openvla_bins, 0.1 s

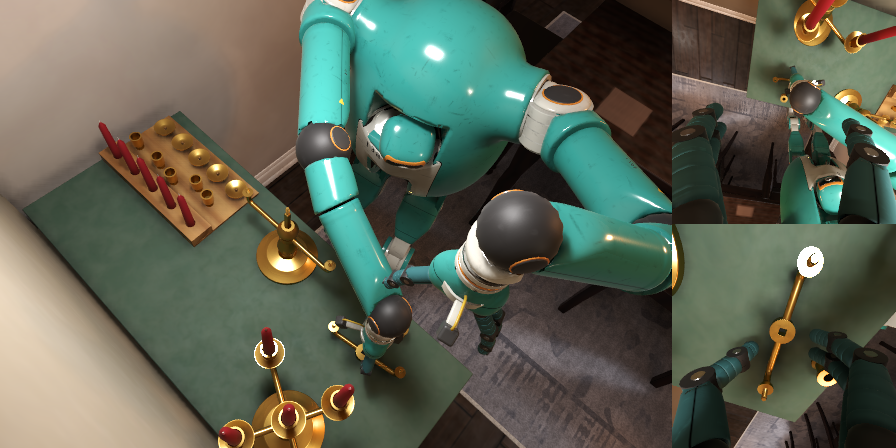R 69 260 950, -9 46 88, 22 -86 47, 56, tips 0 -37 145, 12 36 146, -12 36 147. L 139 116 605, -10 47 88, -85 -50 17, 126, tips 0 75 145, 12 -74 147, -12 -74 147. Base. Camera 1014, 10 -47 -88

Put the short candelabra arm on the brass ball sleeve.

128 128 129 128 128 128 114 128 128 128 128 128 128 128 128 128 128 128 128 128 128 128 255 128 128 128 128 128 128 128 128 128 128 128 128
